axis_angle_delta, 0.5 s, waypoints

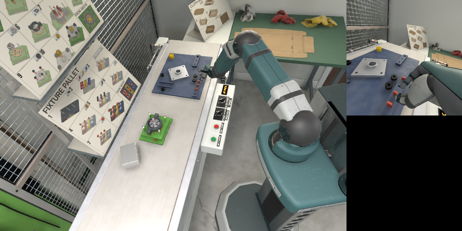R 234 -669 75, 47 -19 -86, -38 -93 -1, 7, tips 15 31 124, 15 62 125, 6 44 74. Base. Camera 425 347 1077, 1 -61 -79, -98 13 -12

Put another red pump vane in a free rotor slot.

position: -1.5 -1.0 -1.1; rotation: -0.23 -0.47 -0.85 3.4; gripper: 0.7; thumb: 0.0 0.0 0.0; index: 0.0 0.0 0.0; middle: 0.0 0.0 0.0
base: 0.0 0.0 0.0
